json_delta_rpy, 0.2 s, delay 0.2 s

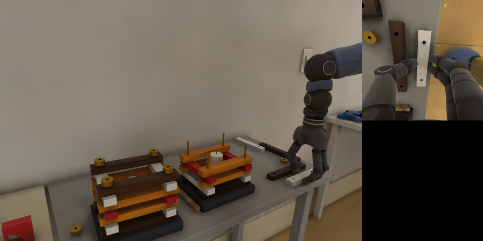R 454 -484 22, 0 0 -100, -96 29 0, 20, tips 0 -22 176, 15 20 177, -15 20 178. Base. Camera 261 379 456, 63 -72 -31, -75 -66 2

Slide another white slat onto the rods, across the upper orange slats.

{"arm": {"position": {"x": 9.0, "y": 9.5, "z": 23.8}, "rotation": {"roll": 0.1, "pitch": 0.0, "yaw": -5.4}, "grip": 0.04, "index": {"index_x": 0.0, "index_y": 0.1, "index_z": 0.9}}}
